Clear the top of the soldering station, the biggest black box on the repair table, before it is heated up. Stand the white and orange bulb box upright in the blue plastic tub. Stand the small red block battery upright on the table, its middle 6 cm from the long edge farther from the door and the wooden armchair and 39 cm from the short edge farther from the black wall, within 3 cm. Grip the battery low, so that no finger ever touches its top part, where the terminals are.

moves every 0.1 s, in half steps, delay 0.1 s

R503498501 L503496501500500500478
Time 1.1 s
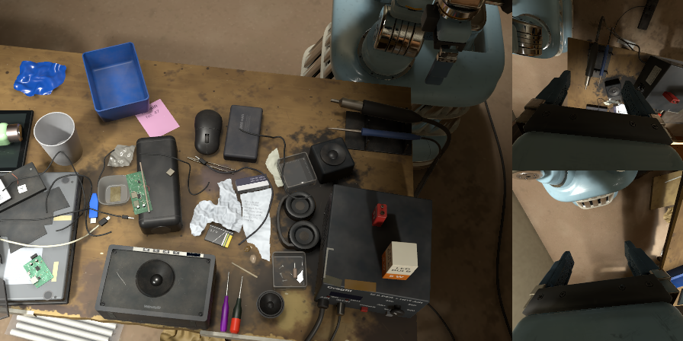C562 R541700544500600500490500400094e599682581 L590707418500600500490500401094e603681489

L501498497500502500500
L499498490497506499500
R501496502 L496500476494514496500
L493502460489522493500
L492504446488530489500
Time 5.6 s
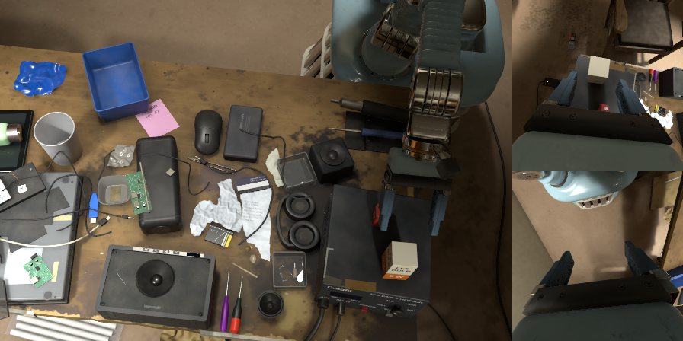C562 R541700544500600500490500400094e599682581 L571716335494575434400500509072e593690450

L499536465
L498532469
L500524475
L501514485
L501506491
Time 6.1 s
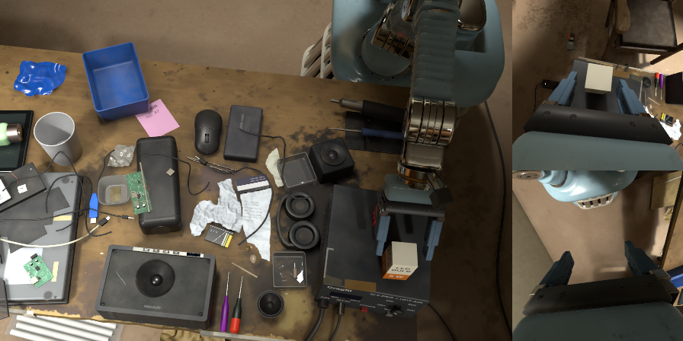C562 R541700544500600500490500400094e599682581 L570725328494575434400500509072e590694444

L501500497
hold
hold
L503496501500500500460
L503496501500500500460
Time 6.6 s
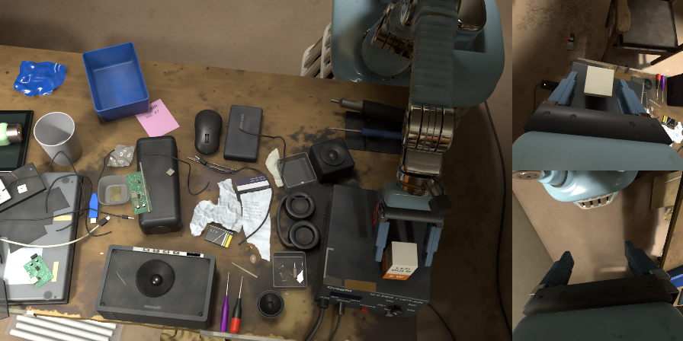C562 R541700544500600500490500400094e599682581 L570726326494575434400500509072e590695443

L503496501500500500460
L501496502498500501460
L501496502498500501490
L501496502500500500490
L503496501500500500490
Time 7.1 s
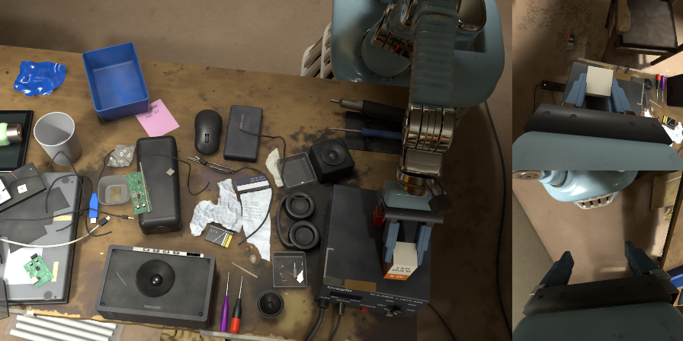C562 R541700544500600500490500400094e599682581 L570726326494574433400500509039e590695443

hold
hold
hold
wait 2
L501488502
L501474502
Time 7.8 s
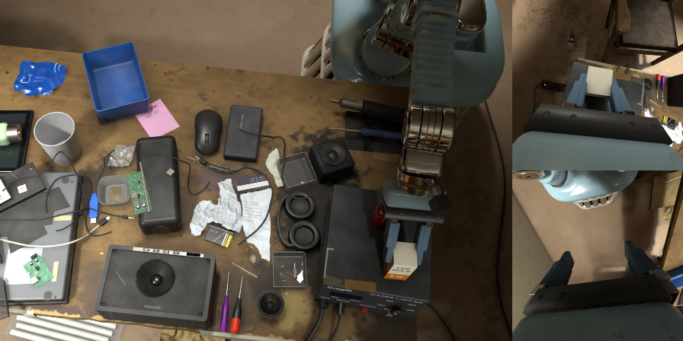C562 R541700544500600500490500400094e599682581 L570726326494574433400500509038e590695443

L501448504
L498426507
L484420516500504500500
L465426528500506500500
L440450549500510500500
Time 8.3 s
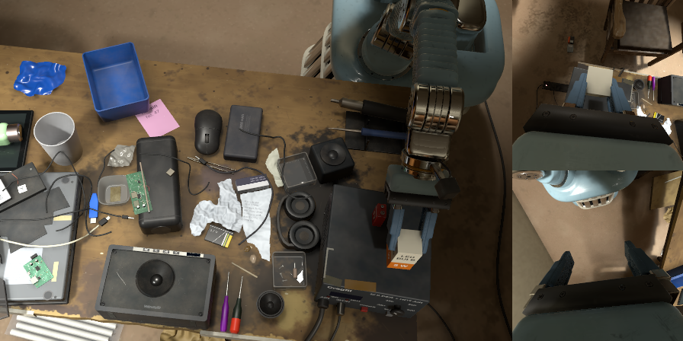C562 R541700544500600500490500400094e599682581 L568713328493574434401500510038e589697441

L423470566500512500500
L408488577500516500500
L402494581500516500500
R503498501 L401496581501516502500
L401496583501516502500
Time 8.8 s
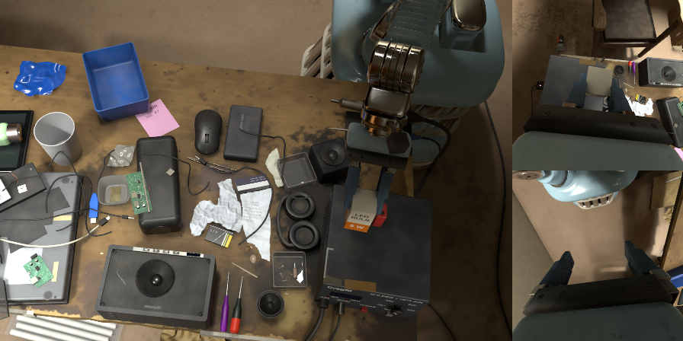C562 R541700544500600500490500400094e599682581 L551708342487574434402501520038e590691450

L401496583501516502500
L401498583500516500500
L401502581502516499500
L401506581502518499500
L401512581500518500500
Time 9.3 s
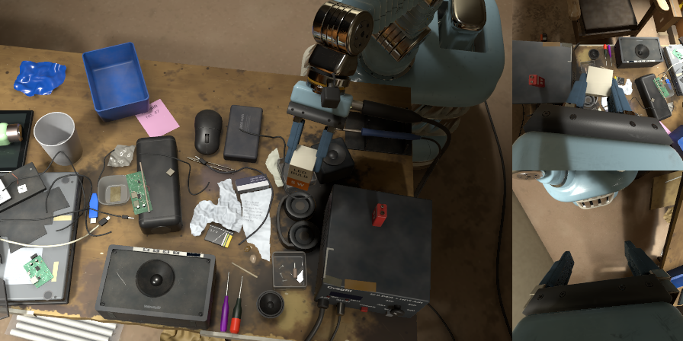C562 R541700544500600500490500400094e599682581 L525708364478574437406500533038e591688456

L402516581501518502500
L402518581501518502500
L402520581500518500500
L403520583500518500500
L403520583500518500500
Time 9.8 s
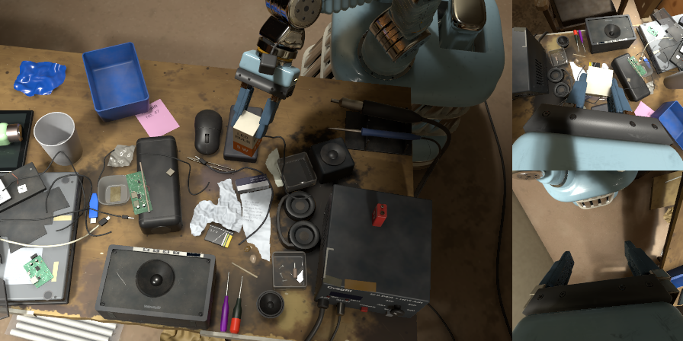C562 R541700544500600500490500400094e599682581 L502713383469574441412501547038e588688456

L402516581501518502500
L402518581501518502500
L402518581501518502500e451518485
L403518583500518500500
L404518580500518500500
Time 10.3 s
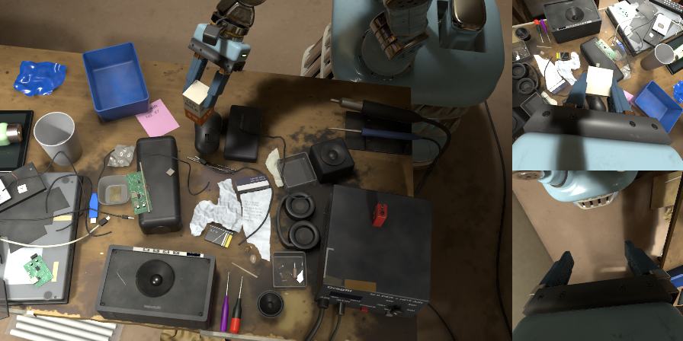C562 R541700544500600500490500400094e599682581 L478719402461574446419500559038e578691455

L401520583500518500500
L403518583499518503500
L403520583499518503500
L406522580499516503500
L408526579500516500500
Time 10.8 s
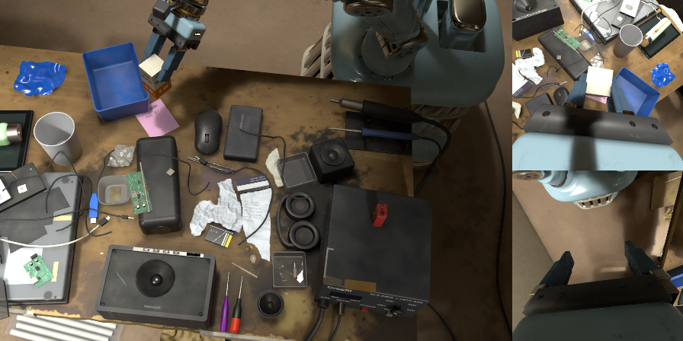C562 R541700544500600500490500400094e600682581 L455724422453574452428500570038e563697454

L413534573500512500500
L418540569501510502500
L426544563499506503500
L436540555499506503500
L453530543
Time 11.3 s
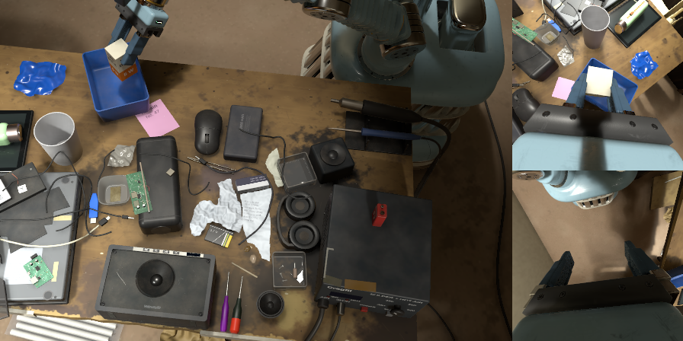C562 R541700544500600500490500400094e600682581 L436734438450574456434500575038e545707460

L469518527
L486508515
hold
hold
hold
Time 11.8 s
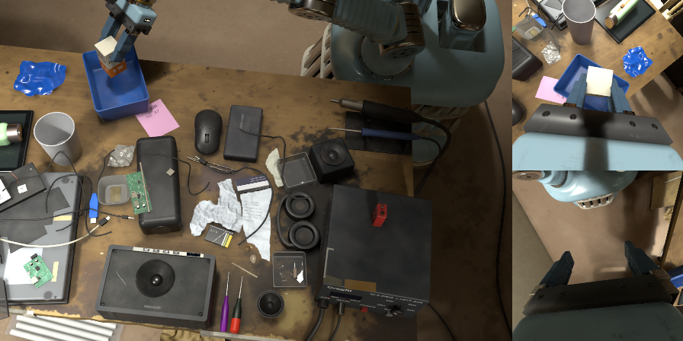C562 R541700544500600500490500400094e600682581 L430738443449574457435500576038e538711464

hold
L501504502
L500516500
L499536498
L501552496
L501564497
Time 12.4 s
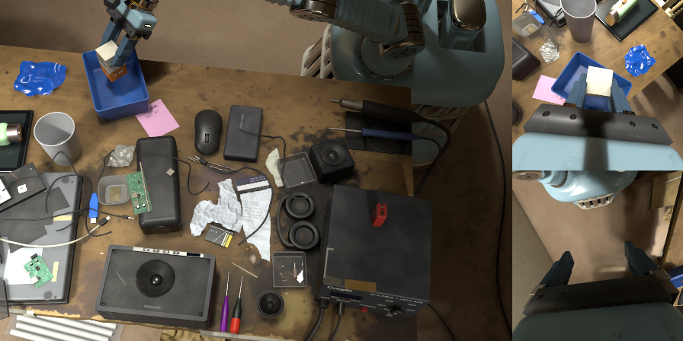C562 R541700544500600500490500400094e600682581 L430743443449574457435500576038e539711463

L499564498e500510481
L500552500
L500538500
L503520501
L503508501
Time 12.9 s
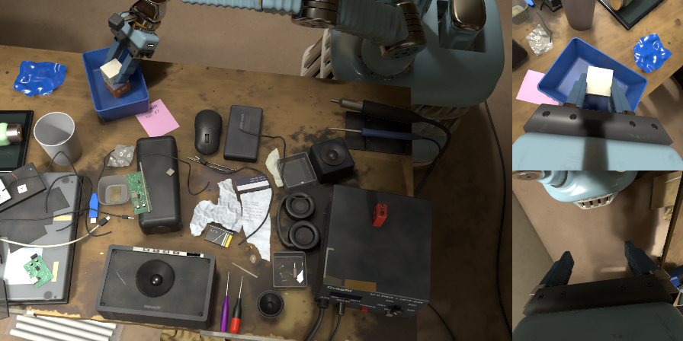C562 R541700544500600500490500400094e600682581 L429756442449574457435500576038e539713459

L503502501
L503498501500500500524
hold
hold
hold
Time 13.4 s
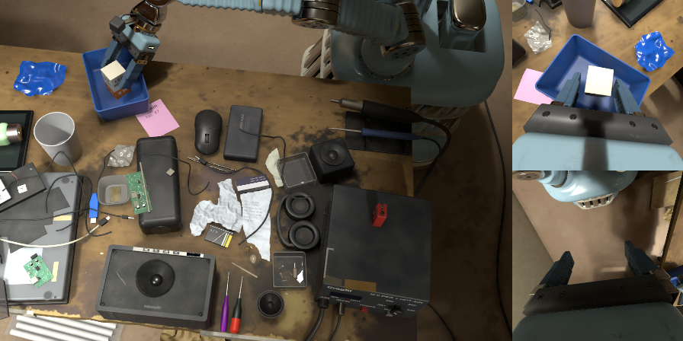C562 R541700544500600500490500400094e600682581 L429758442449574457435500576062e539713459

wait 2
L506490504
L511480509
L522460516
L532440519
L546422512498496501500
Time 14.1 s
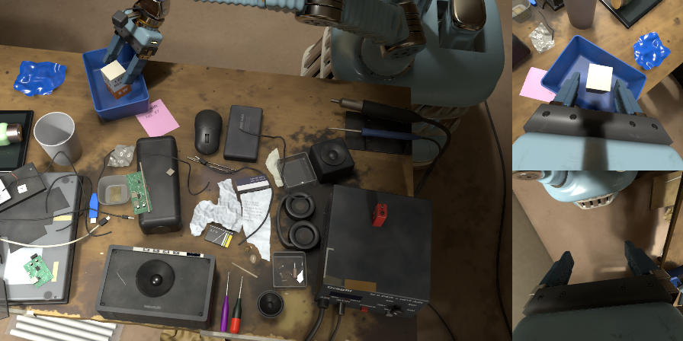C562 R541700544500600500490500400094e600682581 L432753444449574457435500576062e541711459

L560414497498494501500
L575412477497490503500
L584418462496488506500
L593436450494484506500
L599452444492484507500
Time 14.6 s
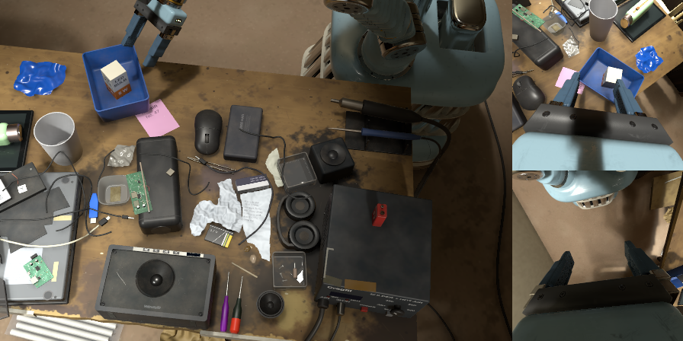C562 R541700544500600500490500400094e599682581 L447735440449571452431500572062e554700459

L605470442488482508500
L610482438486482509500
L612490438486482509500
L616492436486482509500
L614492437484482509500
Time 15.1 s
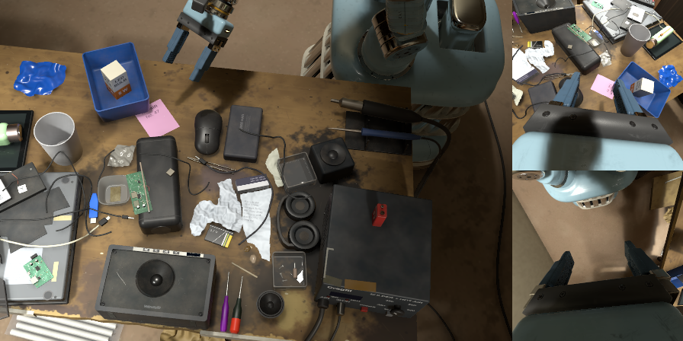C562 R541700544500600500490500400094e599682581 L472730425452562438421500562062e578689458

L614492437484480509500
L614492437484482509500
L615492439482482510500
L616492438480482511500e576490540
L616492438480482509500
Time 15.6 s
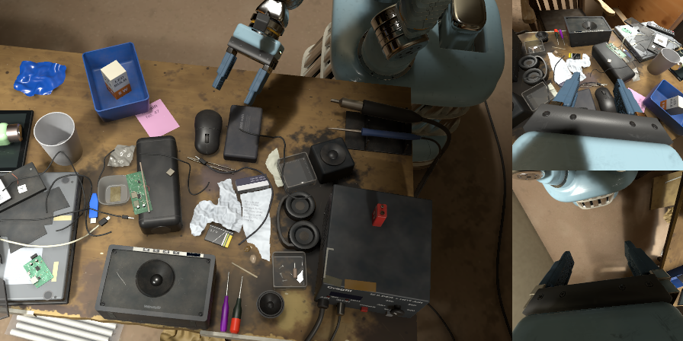C562 R541700544500600500490500400094e599682581 L499729409457549424413500550062e600685463

L618490436479482507500
L616490438477482508500
L616490438478482509500
L615492439478482509500
L616490438478482509500
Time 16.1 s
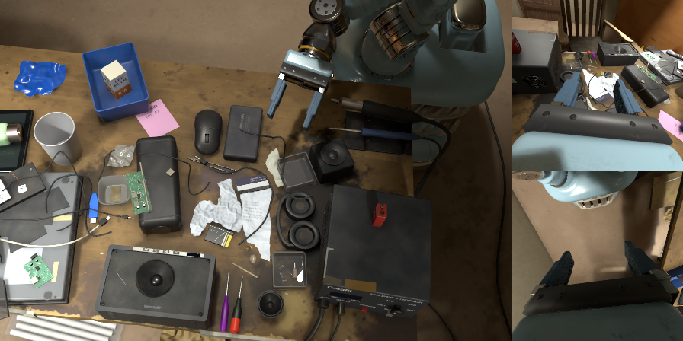C562 R541700544500600500490500400094e599682581 L526728394465531411407501537062e616684473

L617492440477482508500
L617496440479482507500
L617500440478482505500
L611504440478484505500
L603506441480486504500
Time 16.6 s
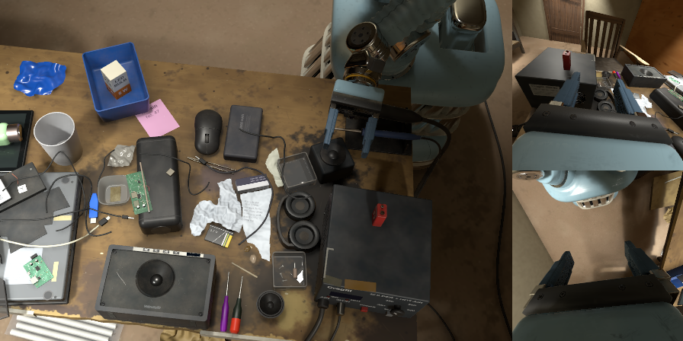C562 R541700544500600500490500400094e599682581 L553727378477513404403500523062e624685478

L581510439484490503500
L554516442488492502500
L529516453
L510512467
hold
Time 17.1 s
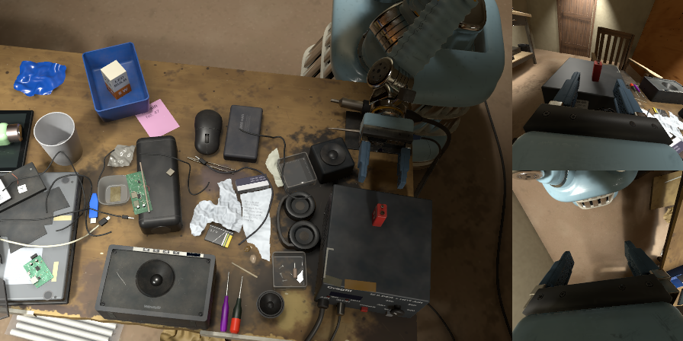C562 R541700544500600500490500400094e599682581 L567731365483503401401500517062e622686473

L501500496
hold
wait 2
L500498494500498500500
L497500486
L495502472500496500500
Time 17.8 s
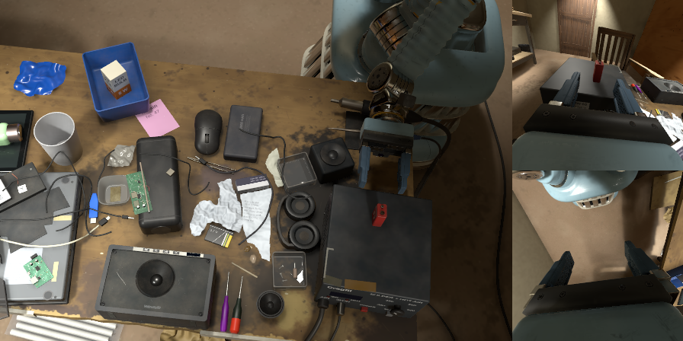C562 R541700544500600500490500400094e599682581 L567732363484503401401500516062e620686471

L493506460
L492506452498496501500
L494506451
L495504460
L498502469
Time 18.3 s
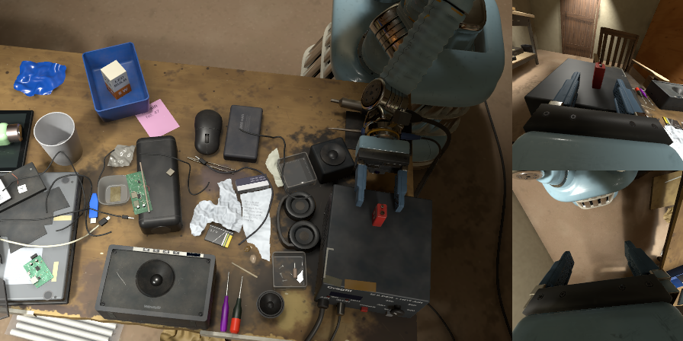C562 R541700544500600500490500400094e599682581 L565734353486502401401500514062e612686464

L497500480
L500498487
L500496494
hold
hold
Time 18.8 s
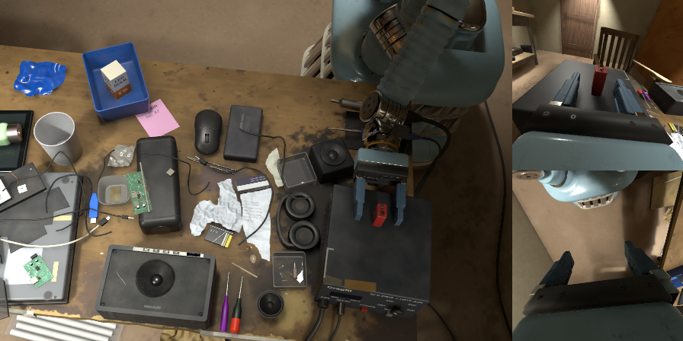C562 R541700544500600500490500400094e599682581 L564735348487502401401500513062e607686461

L501496502500500500460
L501496502500500500460
L501496502500500500460
L503496501500500500460
L503496501500500500468
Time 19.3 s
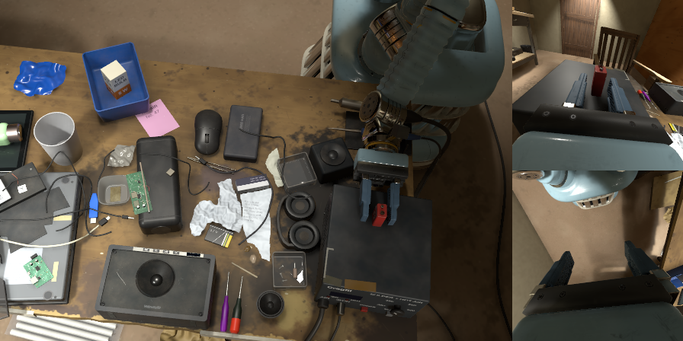C562 R541700544500600500490500400094e599682581 L564735348487502401401500513032e607686461

hold
hold
hold
L501490504
L501482508
L496468520
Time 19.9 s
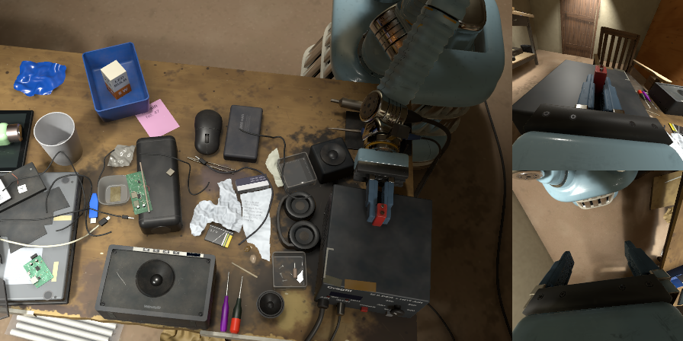C562 R541700544500600500490500400094e599682581 L564734348487503401401500513016e607686461

L489462535
L471464560
L456472578501498502500
L442482591
L433490598500498500500
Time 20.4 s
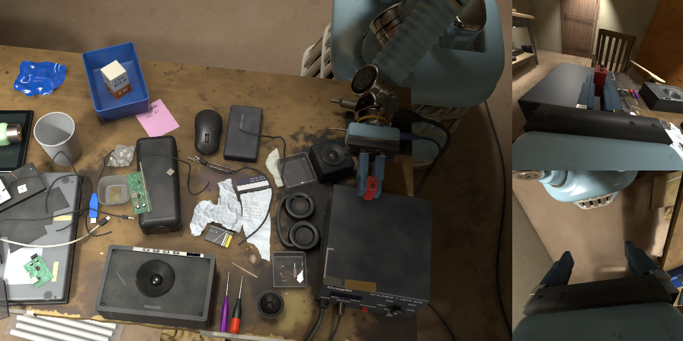C562 R541700544500600500490500400094e599682581 L558728360487503401401500513016e614685466

L430496599
L430496601
L430496601500498500500
L430498601
L428500600
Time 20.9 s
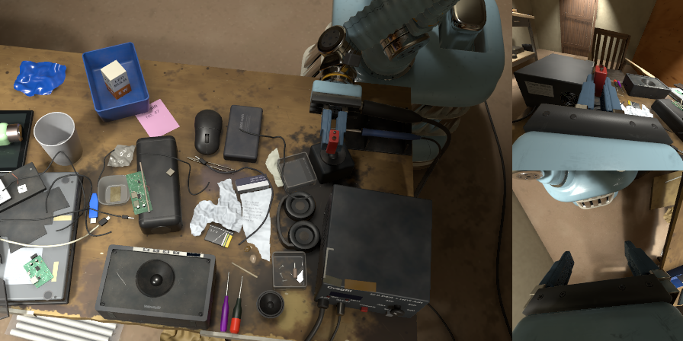C562 R541700544500600500490500400094e599682581 L542727384488503401401500512016e614685468

L430506599
L432514599
L435524597498498501500
L437534595
L437540595
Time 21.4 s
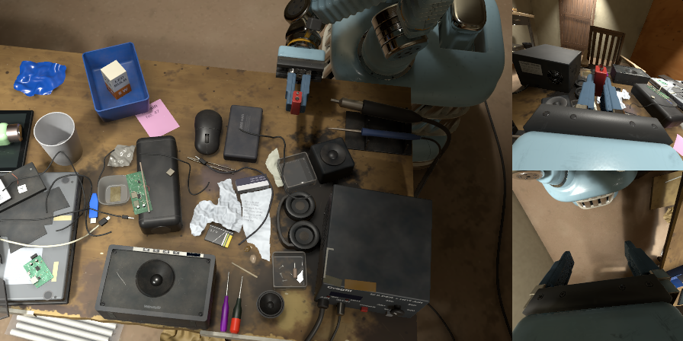C562 R541700544500600500490500400094e599682581 L526731407489503401401500511016e602685463

L435542597
L437544597501498502500
L439546594
L441550589
L450558578
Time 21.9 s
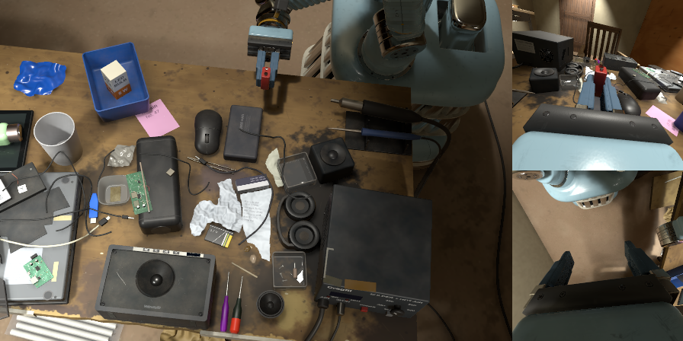C562 R541700544500600500490500400094e599682581 L512742430490503401401500510016e576689460

L460566564e398538528
L471572545e414532539
L479568532e428526545
L488554521500500500500e449520536
L494534513e468514523
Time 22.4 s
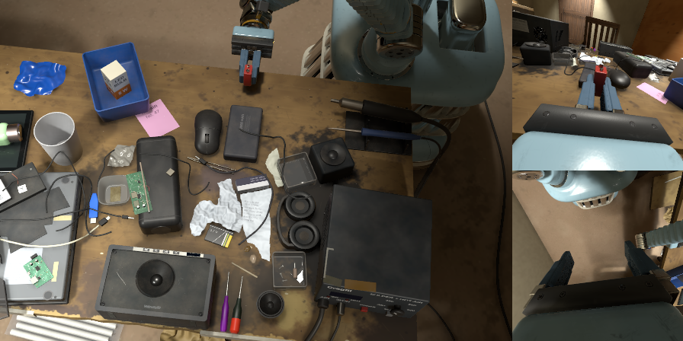C562 R541700544500600500490500400094e599682581 L504758442490502401401500510016e554697466

Le485508511
L501504502
hold
hold
L503500501
L503504501e495502510
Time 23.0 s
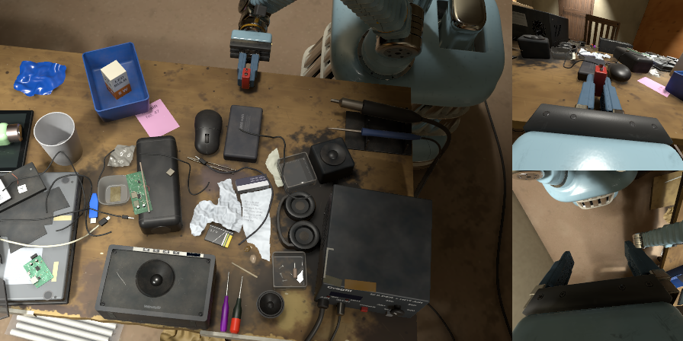C562 R541700544500600500490500400094e599682581 L503762443490503401401500510016e550699469

L502512499e490504516
L500516500e487506517
L501520502e484508516
L501518502e486506515
L503510501e490504514
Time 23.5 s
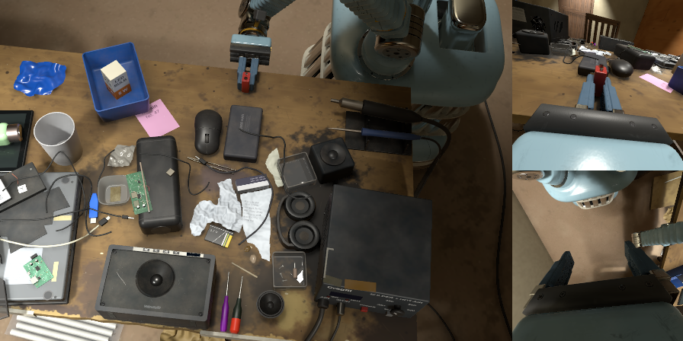C562 R541700544500600500490500400094e599682581 L503766443490502401401500510016e548700472

L503504501e496500512
hold
hold
hold
L502498499500500500538
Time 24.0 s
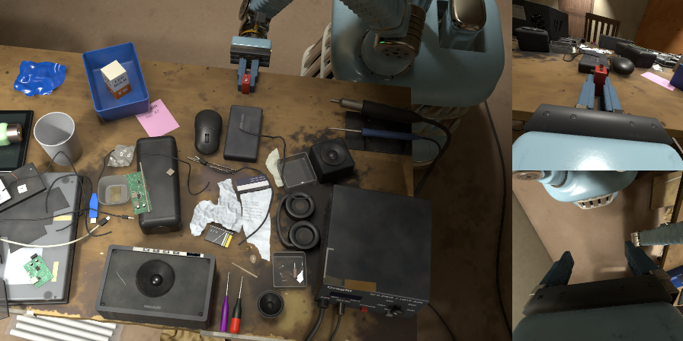C562 R541700544500600500490500400094e599682581 L503767443490502401401500510016e547700475

hold
hold
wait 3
L501498502
L503498508
L503496516e497498518
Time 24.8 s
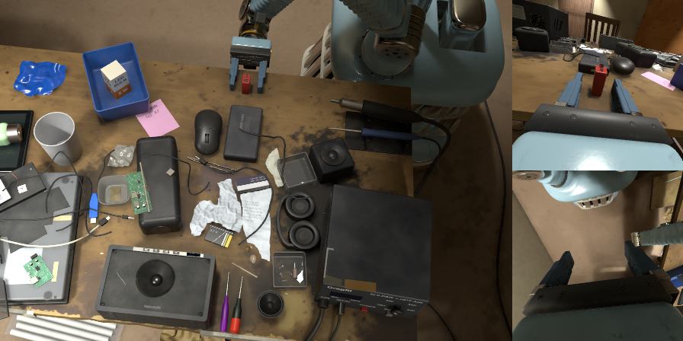C562 R541700544500600500490500400094e599682581 L503767443490502401401500510054e546700474

L504494530e500494532
L504488543e502490544
L506474555e511484551
L506462561e521478556
L506452561e531474555
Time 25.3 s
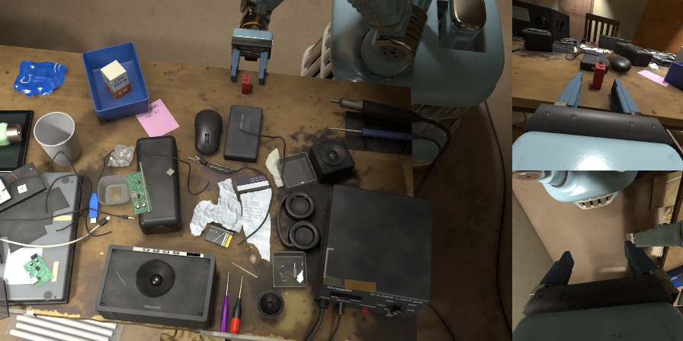C562 R541700544500600500490500400094e599682581 L504766450490502401401500510054e547698482

L506448555e535476549
L505454540e531480536
L504468526e520488523
L502484512e508494512
L502492506
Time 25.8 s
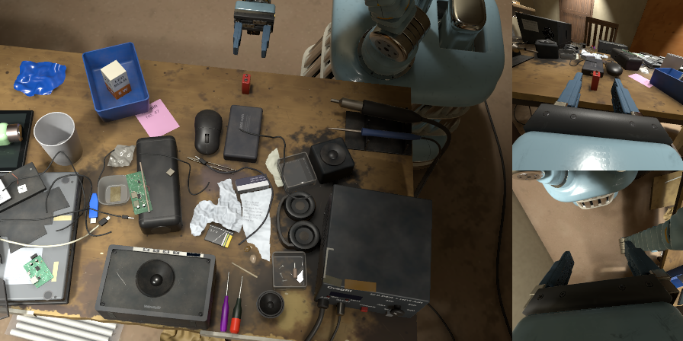C562 R541700544500600500490500400094e599682581 L505756461490503401401500510054e555693491

hold
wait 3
L500498500
L499498498
hold
hold
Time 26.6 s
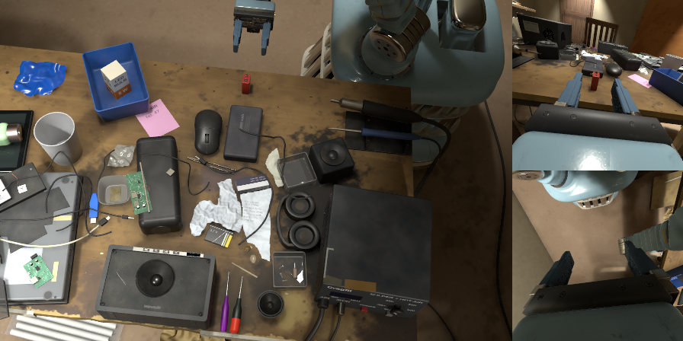C562 R541700544500600500490500400094e599682581 L505756462490502401401500510054e555693492

hold
hold
hold
hold
hold
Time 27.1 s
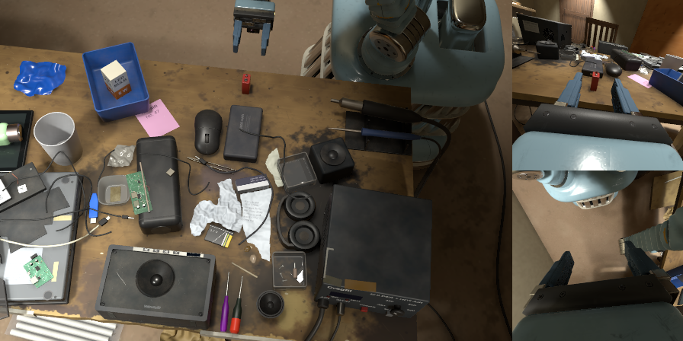C562 R541700544500600500490500400094e599682581 L505756461490502401401500510054e555693492

hold
hold
hold
hold
hold
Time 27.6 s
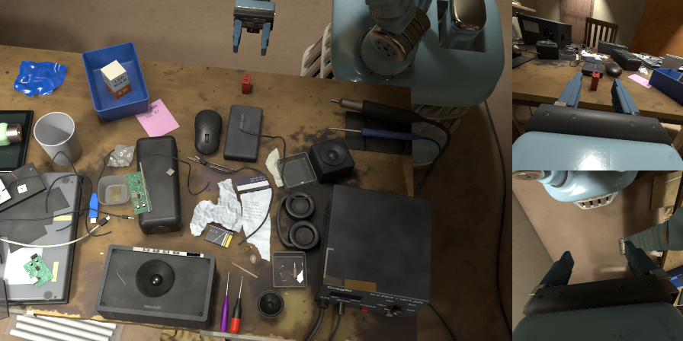C562 R541700544500600500490500400094e599682581 L505756461490502401401500510054e555693492

done
